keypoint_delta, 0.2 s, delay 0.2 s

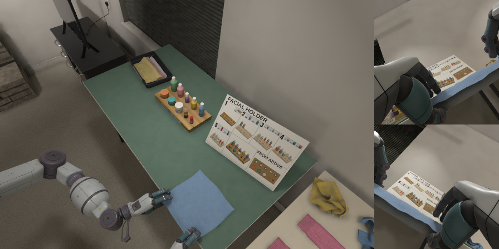R 12 1050 195, 57 53 62, 36 -85 40, 37, tips 22 28 153, 30 87 154, 6 85 154. L -109 1052 355, 75 53 40, -47 85 -24, 35, tips 22 -28 153, 30 -83 155, 6 -85 154. Base. Camera 1054, -1 80 60, 100 1 0

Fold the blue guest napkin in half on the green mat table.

R498497498505490505496511495t500506500i500493500m500492500 L498498499507488504494512497t500494500i500510500m500508500 B500500500
